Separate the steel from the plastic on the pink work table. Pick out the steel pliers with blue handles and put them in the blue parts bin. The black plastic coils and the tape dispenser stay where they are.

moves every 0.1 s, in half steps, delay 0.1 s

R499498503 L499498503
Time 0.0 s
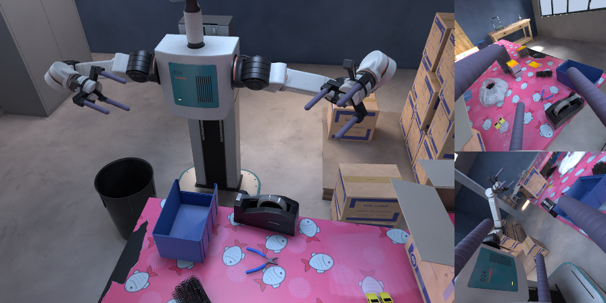C541 R404657500589517458457503410116e313685610 L558640443430518431430503572116e610693561

L492500493498504497500
L478502481496510493500
L466508469495518491500
L459516464495522487500
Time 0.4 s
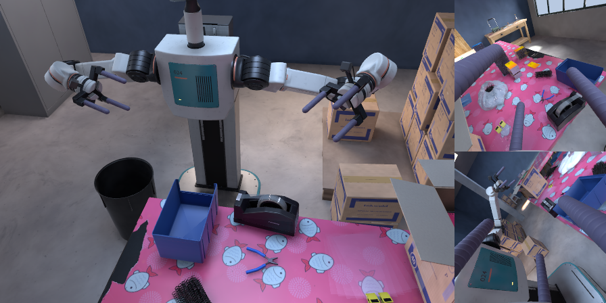C541 R404657500589517458457503410116e313685610 L554641439425519436436507577116e611688556

L458524462493526483500
L458528462492530482500
L459534464492530482500
L460536465490530483488
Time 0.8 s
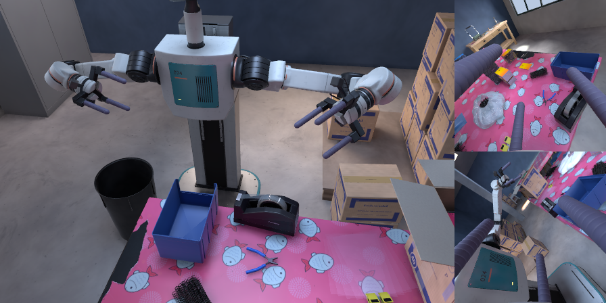C541 R404657500589517458457503410116e313685610 L546647431417526451454518587116e611680548

L462540469492530482500
L464542470491530480471
L465544471491530480500
L468546472492530482481
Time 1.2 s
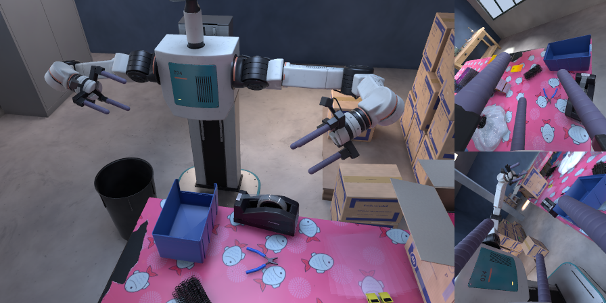C541 R404657500589517458457503410116e313685610 L536658422412537472483530594087e608662533

L468548472492530482500
L469552474492528482478
L471558473491528480500
L474562474489530481488
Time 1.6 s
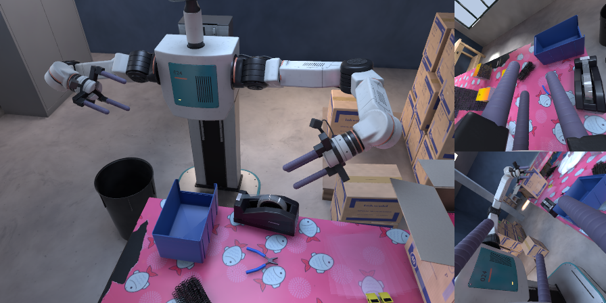C541 R404657500589517458457503410116e313685610 L531668416413547487506536593048e602653522

L471570473492530482500
L473580472492530482500
L474588474493524483500
L475594475494514490500
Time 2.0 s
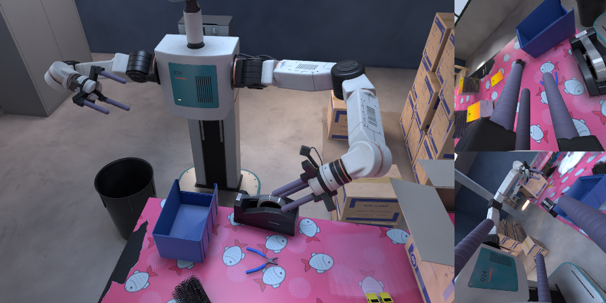C541 R404657500589517458457503410116e313685610 L524686409419558504533539586039e591647506

L478598478497506495500
L485600481
L489600485
L493604492
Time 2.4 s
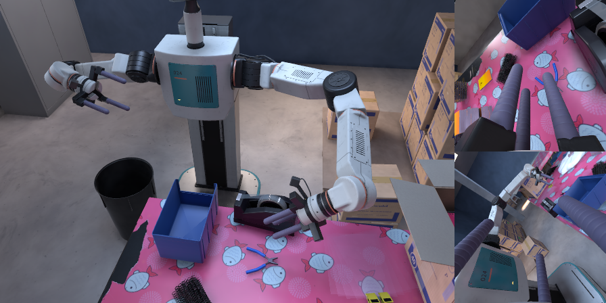C541 R404657500589517458457503410116e313685610 L520711404421561507538539584039e583655496

L494596497
L497584499
L500570500
L501556502
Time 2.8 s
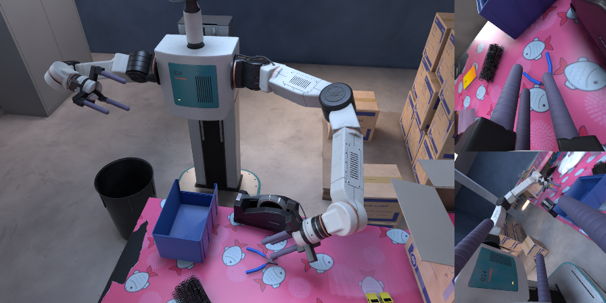C541 R404657500589517458457503410116e313685610 L519731403421561507538539584039e580663492

L499540503
L501526502e496524493
L501512502
L501504502
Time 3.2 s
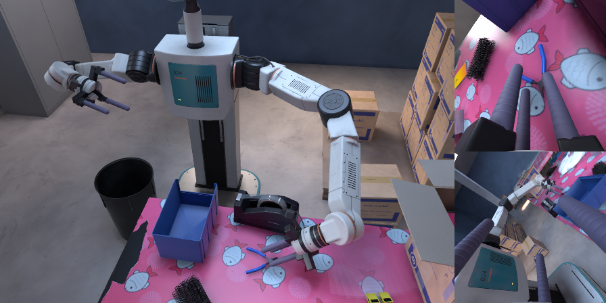C541 R404657500589517458457503410116e313685610 L519738403421561507538539584039e580666491

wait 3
L499498503
hold
L500496504
hold
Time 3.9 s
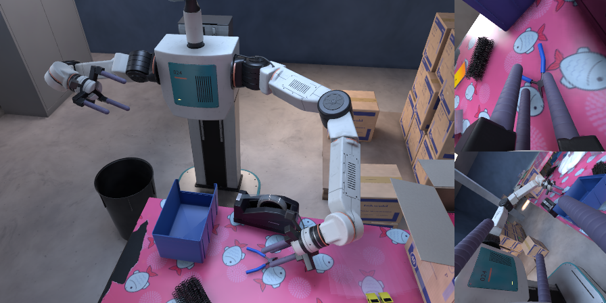C541 R404657500589517458457503410116e313685610 L519738403421561507538539584039e580667492

L499496503
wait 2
L499500503
L498502504
L496504505498498501500
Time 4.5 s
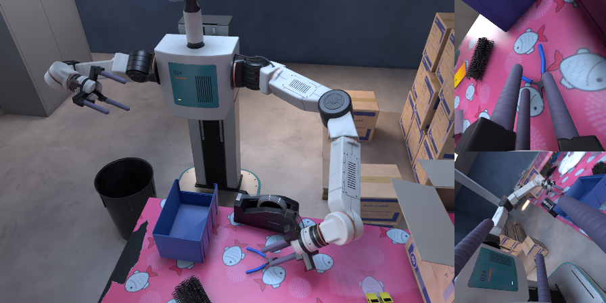C541 R404657500589517458457503410116e313685610 L519738403421561507538539584039e580667492

L495506503
L495508503500498500500
L497508502
L499508503
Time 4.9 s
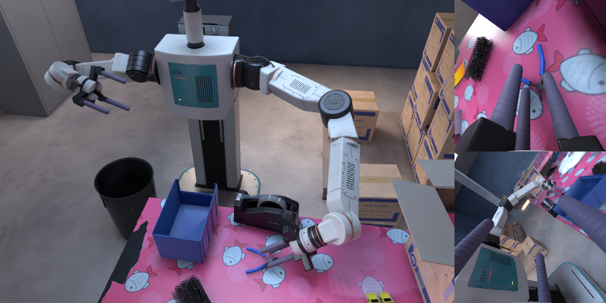C541 R404657500589517458457503410116e313685610 L517740404421561505536540584039e581668492

L501508502
L501508502
L499510503
L499510503
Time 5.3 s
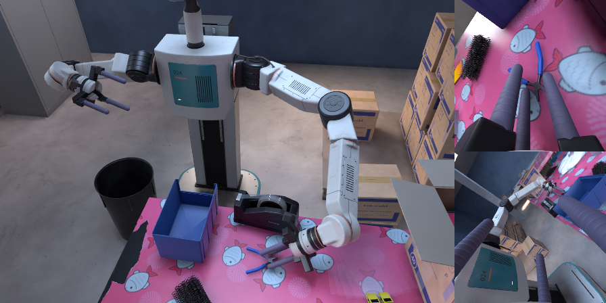C541 R404657500589517458457503410116e313685610 L518743404421561505536540584039e580669492

L501510502
L501498502
hold
hold
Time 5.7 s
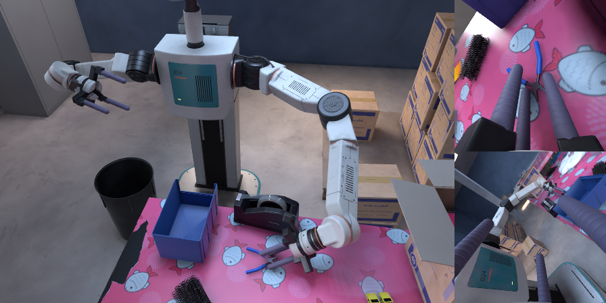C541 R404657500589517458457503410116e313685610 L518743404421561505536540584039e580669492

L499498503
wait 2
L501500502
L501502502500500500493
L504506502
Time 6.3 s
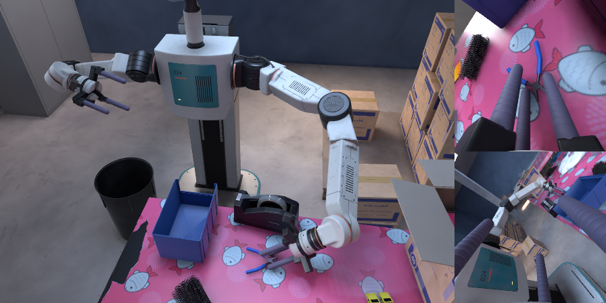C541 R404657500589517458457503410116e313685610 L518743404421561505536540584039e580669492

L504508502500500500488
hold
L501504502497500499496
L501506502
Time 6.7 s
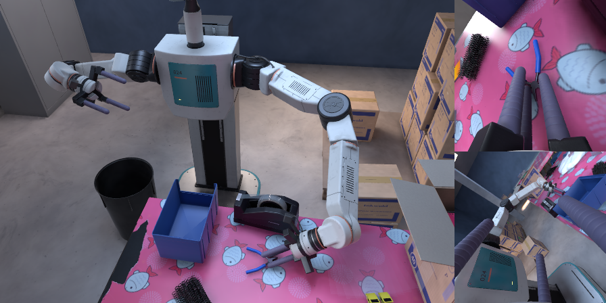C541 R404657500589517458457503410116e313685610 L518744404421561505536540584024e580669492

L501506502500500500497
hold
L502508499499500498495
hold
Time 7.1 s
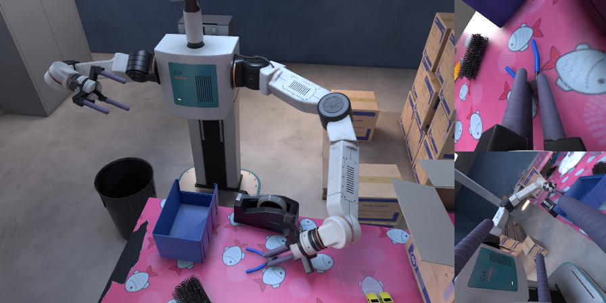C541 R404657500589517458457503410116e313685610 L518744404421561505536540584019e580670492

L502508499499500498491
L502508499499500498491
L503506501499500498491
hold
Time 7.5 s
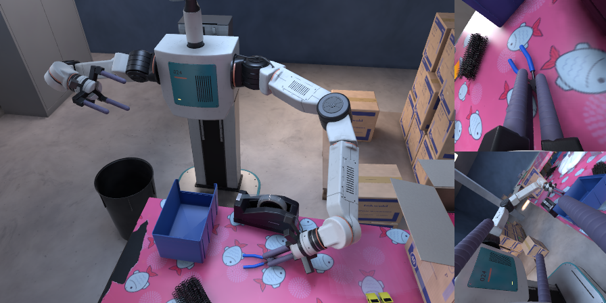C541 R404657500589517458457503410116e313685610 L518744404421561506536540584017e580670492

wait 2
L500494500
L498482501
L495460503498500501500
L491444508
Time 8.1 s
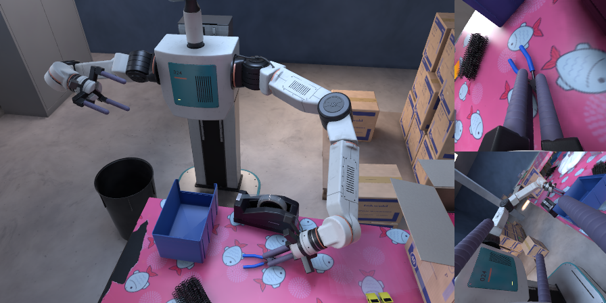C541 R404657499589517459457503410116e313685610 L518742404421561505537540584017e581668493

L482430513
L470422517
L460418523
L450420526
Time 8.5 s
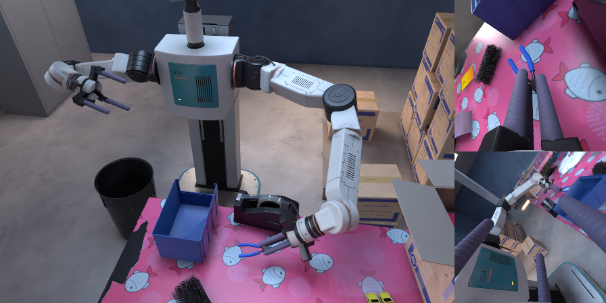C541 R404657500589517458457503410116e313685610 L513726406421561505536540584017e585661497

L442424531499502494500
L436432534499502487500
L430442535500500479500
L427450537498500476500e476442490
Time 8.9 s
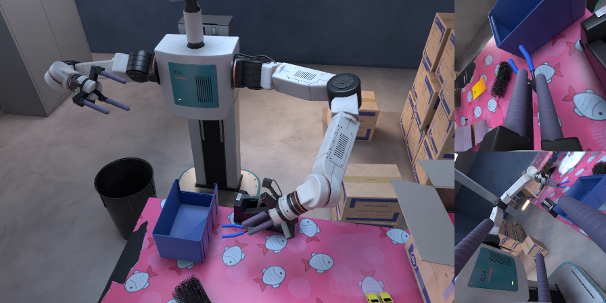C541 R404657500589517459457503410116e313685610 L500711413426567505540538584017e586652499

L423456539499502473500e468438488
L423462539498502471500
L421468540497500470500
L422474542498500469500
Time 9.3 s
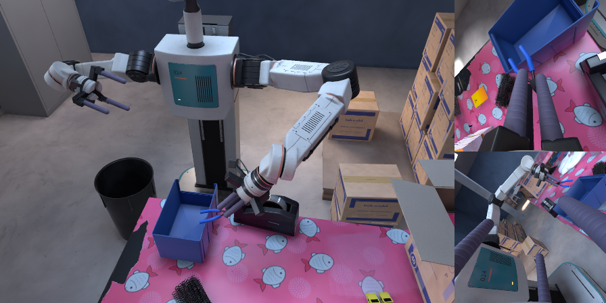C541 R404657500589517459457503410116e313685610 L485703420440580504547531583017e580642497

L428482539499500470500
L435488535497502474500
L443494530497502479500
L455496526497500483500
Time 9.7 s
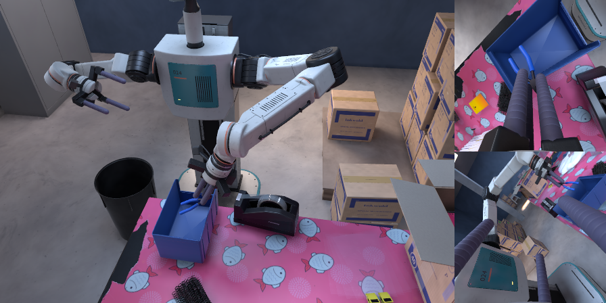C541 R404657500589517459457503410116e313685610 L467699429461592502553520582017e563626492

L466500521500500488500
L477500516501500493500
L488500507
hold
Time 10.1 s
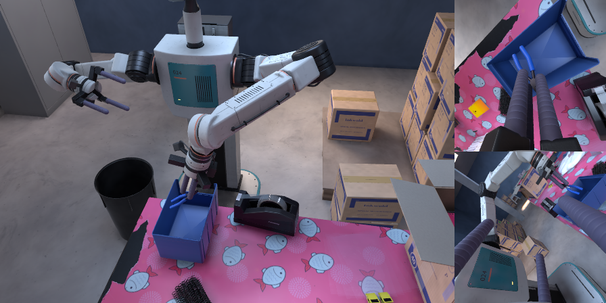C541 R404657500589517458457503410116e313685610 L460699433469595502555516582016e557623491

hold
hold
hold
hold
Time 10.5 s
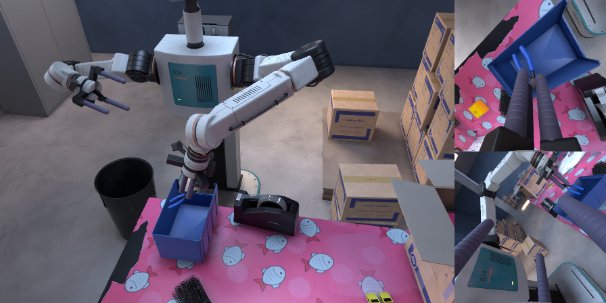C541 R404657500589517458457503410116e313685610 L459699433469595502555516582016e556623490

L504498502
L505498502
hold
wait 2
L502514503500498500500
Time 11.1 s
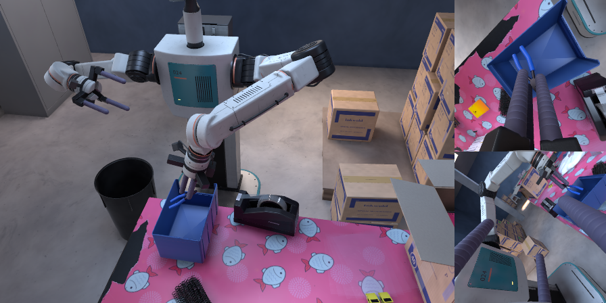C541 R404657500589517458457503410116e313685610 L459699433469595502555516582016e557623490

L502532503
L502550503500498500500e497514490
L504564502e497520486
L502574503e497528483
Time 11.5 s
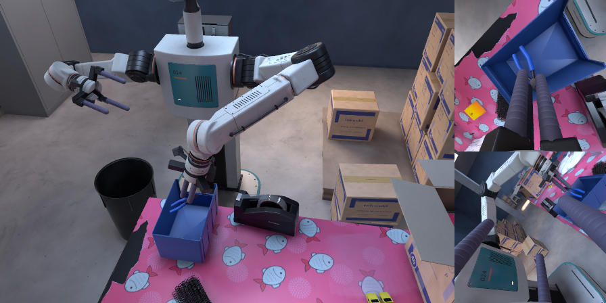C541 R404657500589517458457503410116e313685610 L459708433470595502554515583016e556626488

L502578503e496532481
L504570502e496532481
L503560501e495528482
L501548502e495522487
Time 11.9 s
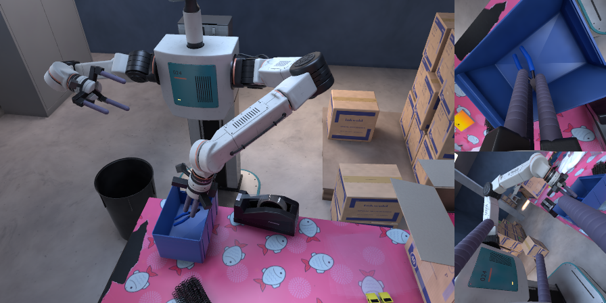C541 R404657500589517458457503410116e313685610 L460725433470595502554515583016e556632485

L501534502e495516491
L503522501
L503512501
hold
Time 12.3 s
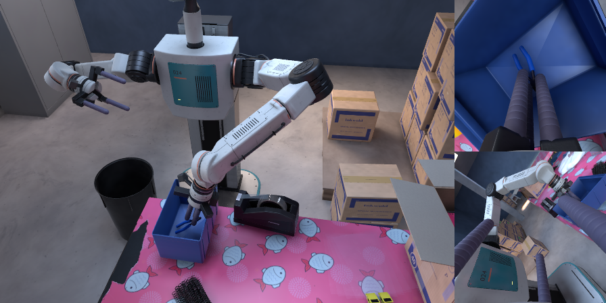C541 R404657500589517458457503410116e313685610 L460732433470595502554515583016e555635483

hold
L502498503
hold
L501498502500500500510
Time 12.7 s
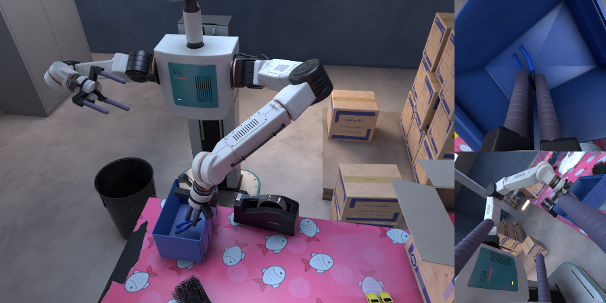C541 R404657500589517458457503410116e313685610 L460733434470595502553516583016e555635483

L501498502500500500509
L501496502
hold
L501494502
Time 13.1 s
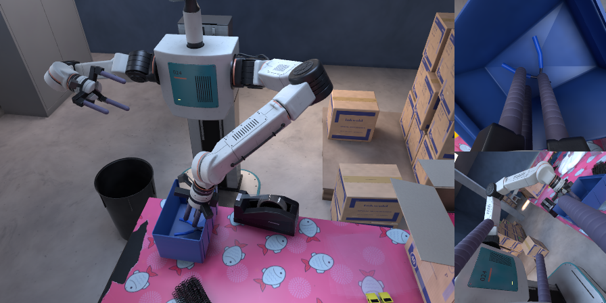C541 R404657500589517458457503410116e313685610 L460732433470595502554516583025e555635483

L503484501
L503468501
L502448503
L502432503
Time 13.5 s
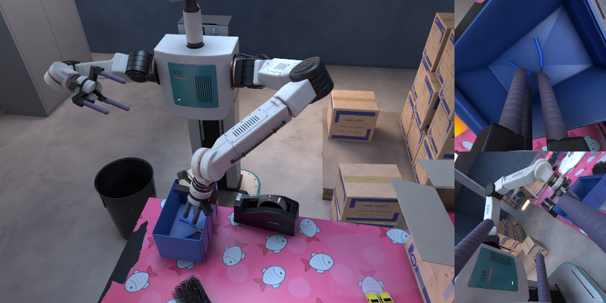C541 R404657500589517458457503410116e313685610 L460727433470595502553516583025e555633484

L502422503
L502414503500500500503
L504410507
L506412510502500499540e501464522
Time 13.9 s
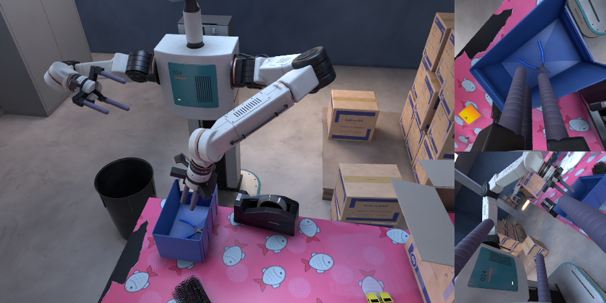C541 R404657500589517458457503410116e313685610 L460707434469595501553516583028e558625490

L509422516502500499540e503468521
L509434520500500500540e507476521
L509454520500500500540e510484517
L510470517500500500532e509490511
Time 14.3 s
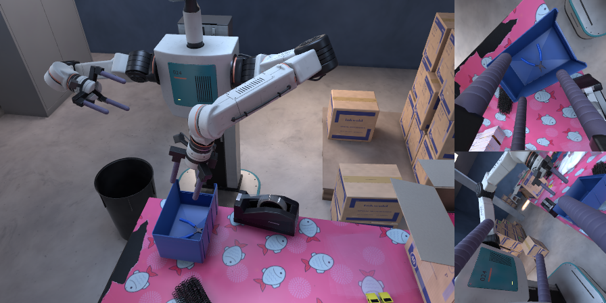C541 R404657500589517458457503410116e313685610 L461694437469595501553516583093e559620494

L507486512e503496505
Le500500500
hold
L503498501
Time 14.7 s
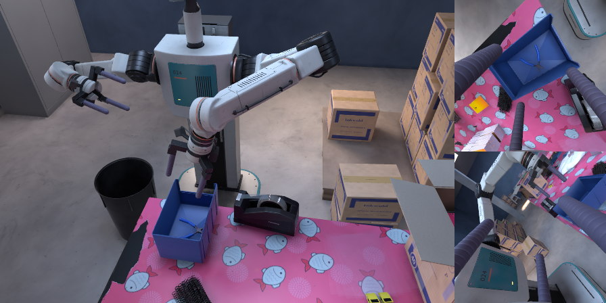C541 R404657500589517458457503410116e313685610 L462691439470595501553516583116e561619496

hold
hold
hold
hold
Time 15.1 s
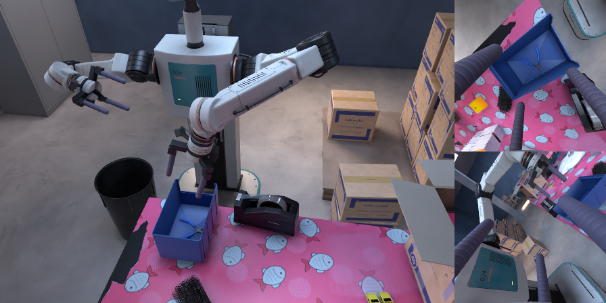C541 R404657500589517458457503410116e313685610 L462691439470595501553516583116e561619496

hold
hold
hold
hold
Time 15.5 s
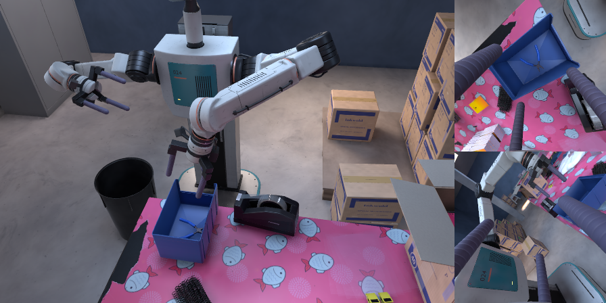C541 R404657500589517458457503410116e313685610 L462691439470595501553516583116e561619496

done
